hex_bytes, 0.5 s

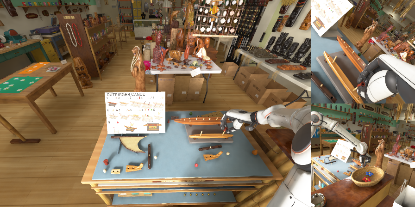R 455 627 527, -1 100 7, -36 -7 93, 5, tips 22 56 176, 34 82 178, 9 82 177, -15 60 80, -31 59 72. Base. Camera 758, 0 62 78, 100 0 0

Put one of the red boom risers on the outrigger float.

8097DBA037F6802801FFF8008008008017F17F58008008008048087F4800800800800800800
